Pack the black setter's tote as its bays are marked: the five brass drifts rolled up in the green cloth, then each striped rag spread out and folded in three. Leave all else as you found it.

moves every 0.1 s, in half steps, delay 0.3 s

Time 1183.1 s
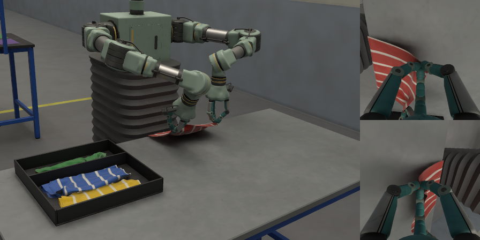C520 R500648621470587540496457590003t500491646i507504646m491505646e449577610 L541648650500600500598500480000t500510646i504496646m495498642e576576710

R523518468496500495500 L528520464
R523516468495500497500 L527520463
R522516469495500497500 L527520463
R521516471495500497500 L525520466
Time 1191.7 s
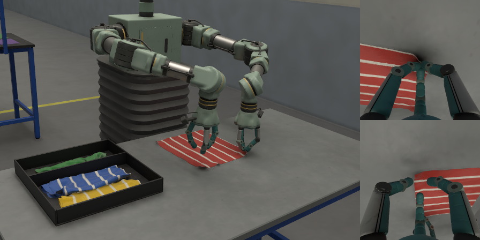C520 R522646578494599509489491599034t500475646i522512646m478512646e459572593 L566661614500600500598500480000t500510646i504496646m494498642e579585682

Lt500481489i477515481m516508489
Lt500486492i482512486m511505494
L501496503t500487493i484511488m510504495
Lt500493496i493506494m504501499
R498496503498500499500 Lt500502499i505499499m496496503
L501496503t500505500i509497500m493494504
L501496503502500501500t500508501i512496500m491492504
R499496502 Li508496501m494495502
L499496504t500505501i506496501m494496501
hold
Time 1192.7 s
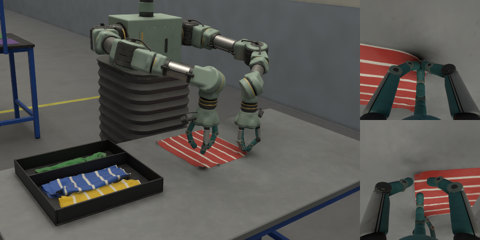C520 R522646578494600508489491599034t500475646i522512646m478512646e459572593 L566661615500600500598500480007t500513646i509495646m490495645e579584682

R498496503498500499500 L499496504t500504500i504498500m496498500
L501496503
R498496503t500499500i501501500m499501500 Lt500504500i504498500m496498500
L501496503
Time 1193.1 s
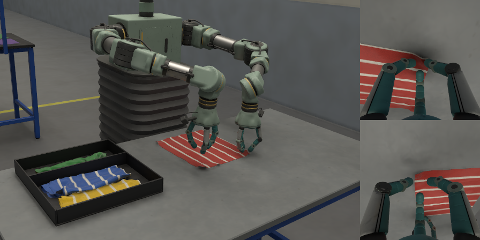C520 R523646578494600508489491599034t500475646i522512646m478512646e459572593 L566661615500600500598500480022t500519647i516490647m483490647e579584682

Lt500504500i504497500m496498500
L501498503i503498500
R496496507498500499500t500499500 L502486504t500503500i503498500m497498500
R490494512497500498500 L504468505500502500500m498499500
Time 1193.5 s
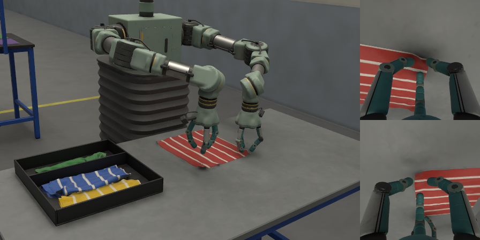C520 R523646578495600507489492599036t500474646i523513646m477513647e458572593 L567661615500600500598500480031t500524647i520488647m480488647e579584682

R482492520495500497500 L502450508500506500500
R475490527495500497500 L496440514500508500500
R470490535495500497500 L486444525500508500500
R462490547 L474456540500508500500
